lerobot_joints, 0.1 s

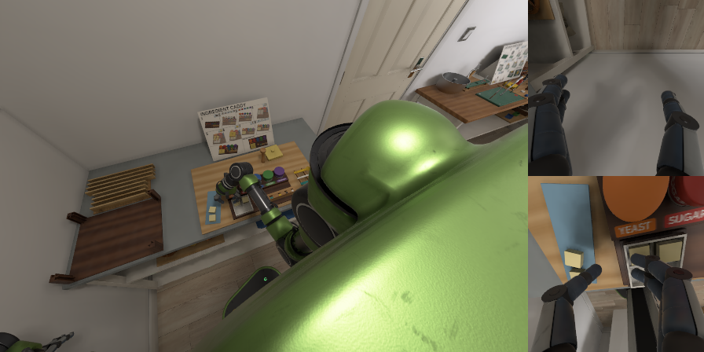R joints 10 -1 107 41 -87 116, 490 -205 82, 4 7 -100, -51 -86 -8, 40, tips 0 -29 145, 12 28 146, -12 29 146. L joints 35 10 96 -39 -111 -75, 407 530 84, 11 8 -99, -86 50 -6, 126, tips 0 75 145, 12 -74 147, -12 -74 147. Torso joints 676. Base. Head -45 55. Camera 84 -50 871, 40 -40 -82, -70 -71 0
{"right_j1.pos": 9.5, "right_j2.pos": -1.3, "right_j3.pos": 107.0, "right_j4.pos": 41.2, "right_j5.pos": -87.1, "right_j6.pos": 116.2, "right_grip.pos": 32, "right_thumb_x.pos": 0.0, "right_thumb_y.pos": -29.0, "right_thumb_z.pos": 145.4, "right_index_x.pos": 11.5, "right_index_y.pos": 28.4, "right_index_z.pos": 146.5, "right_middle_x.pos": -11.5, "right_middle_y.pos": 28.8, "right_middle_z.pos": 146.3, "left_j1.pos": 35.3, "left_j2.pos": 9.9, "left_j3.pos": 95.5, "left_j4.pos": -38.8, "left_j5.pos": -111.5, "left_j6.pos": -75.3, "left_grip.pos": 100, "left_thumb_x.pos": 0.0, "left_thumb_y.pos": 75.2, "left_thumb_z.pos": 145.4, "left_index_x.pos": 11.5, "left_index_y.pos": -74.1, "left_index_z.pos": 146.5, "left_middle_x.pos": -11.5, "left_middle_y.pos": -74.1, "left_middle_z.pos": 146.5, "t1.pos": 676.1, "forward.pos": 0.0, "left.pos": 0.0, "turn_left.pos": 0.0, "pan.pos": -44.7, "tilt.pos": 55.2}

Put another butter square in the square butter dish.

{"right_j1.pos": -1.9, "right_j2.pos": 1.3, "right_j3.pos": 103.9, "right_j4.pos": 29.2, "right_j5.pos": -75.1, "right_j6.pos": 134.8, "right_grip.pos": 33, "right_thumb_x.pos": 0.0, "right_thumb_y.pos": -30.5, "right_thumb_z.pos": 145.2, "right_index_x.pos": 11.5, "right_index_y.pos": 29.2, "right_index_z.pos": 147.2, "right_middle_x.pos": -11.5, "right_middle_y.pos": 28.5, "right_middle_z.pos": 146.3, "left_j1.pos": 35.3, "left_j2.pos": 9.9, "left_j3.pos": 95.5, "left_j4.pos": -38.8, "left_j5.pos": -111.5, "left_j6.pos": -75.3, "left_grip.pos": 100, "left_thumb_x.pos": 0.0, "left_thumb_y.pos": 75.2, "left_thumb_z.pos": 145.4, "left_index_x.pos": 11.5, "left_index_y.pos": -74.1, "left_index_z.pos": 146.5, "left_middle_x.pos": -11.5, "left_middle_y.pos": -74.1, "left_middle_z.pos": 146.5, "t1.pos": 676.1, "forward.pos": 0.0, "left.pos": 0.0, "turn_left.pos": 0.0, "pan.pos": -44.7, "tilt.pos": 55.2}
